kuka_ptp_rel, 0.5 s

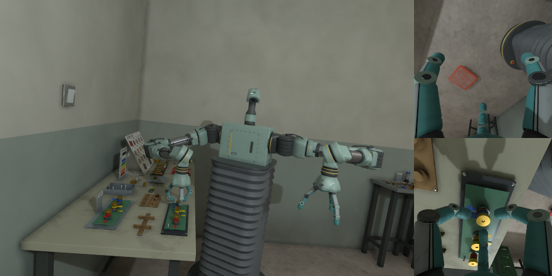R joints 65 44 -75 123 -147 120 114, 397 -189 43, -1 0 -100, -19 98 0, 45, tips 0 -31 133, 26 15 132, -26 16 132. L joints 74 90 -69 131 -125 114 -82, 301 422 150, 0 0 -100, 7 -100 0, 142, tips 0 82 147, 71 -41 147, -71 -41 147. Torso joints 343. Base. Camera 1314 367 488, -89 -43 -11, -44 89 11

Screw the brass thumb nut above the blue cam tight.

R: PTP_REL {A1 8.14, A2 8.81, A3 -1.39, A4 5.90, A5 9.07, A6 -0.91, A7 -22.60}
R: GRIP(45.2)
L: PTP_REL {A1 0.03, A2 0.04, A3 0.03, A4 0.16, A5 0.00, A6 0.04, A7 0.10}
